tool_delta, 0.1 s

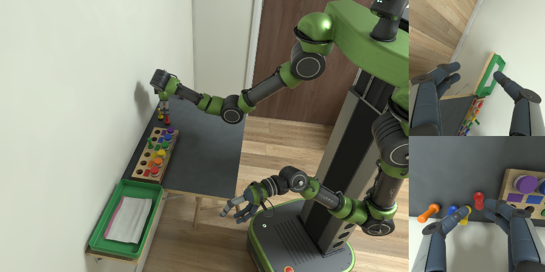R -191 951 1189, 0 100 0, 0 0 -100, 28, tips 0 -23 145, 12 22 147, -12 22 147. L 92 883 545, -67 71 -23, -67 -71 -23, 60, tips 0 39 145, 12 -38 146, -12 -38 147. Base. Camera 1045, 0 69 72, 100 0 0

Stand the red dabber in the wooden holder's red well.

R500500503500500500501t500500500i500500500m500500500 L500500500500500500501t500500500i500500500m500500500 B500500500
